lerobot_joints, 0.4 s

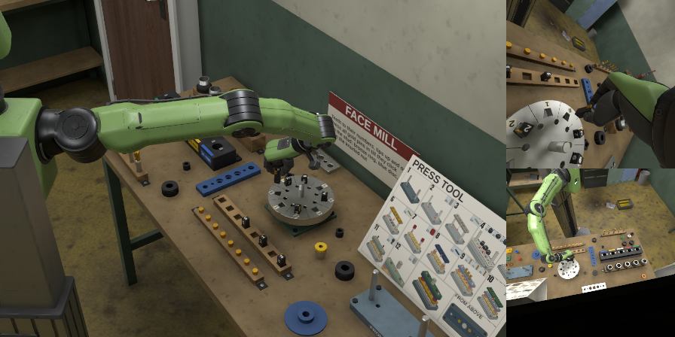R joints -56 101 52 74 26, 357 -591 941, 32 -1 -95, 16 99 5, 2, tips 15 35 124, 15 61 125, 7 44 63, -10 42 56. Torso joints 718. Base. Camera -1043 -579 2063, 78 3 -62, 4 -100 -1
{"j1.pos": -55.5, "j2.pos": 101.4, "j3.pos": 52.5, "j4.pos": 74.4, "j5.pos": 26.2, "grip.pos": 2, "thumb_x.pos": 14.7, "thumb_y.pos": 35.4, "thumb_z.pos": 124.1, "index_x.pos": 15.5, "index_y.pos": 61.1, "index_z.pos": 125.0, "middle_x.pos": 6.9, "middle_y.pos": 44.4, "middle_z.pos": 62.7, "ring_x.pos": -9.8, "ring_y.pos": 42.5, "ring_z.pos": 55.9, "t1.pos": 718.0, "forward.pos": 0.0, "left.pos": 0.0, "turn_left.pos": 0.0}

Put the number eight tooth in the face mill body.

{"j1.pos": -55.2, "j2.pos": 101.6, "j3.pos": 51.8, "j4.pos": 75.7, "j5.pos": 26.5, "grip.pos": 0, "thumb_x.pos": 16.5, "thumb_y.pos": 48.6, "thumb_z.pos": 119.9, "index_x.pos": 17.6, "index_y.pos": 47.4, "index_z.pos": 120.2, "middle_x.pos": 6.9, "middle_y.pos": 45.4, "middle_z.pos": 62.7, "ring_x.pos": -9.8, "ring_y.pos": 43.5, "ring_z.pos": 55.9, "t1.pos": 685.5, "forward.pos": 0.0, "left.pos": 0.0, "turn_left.pos": 0.0}
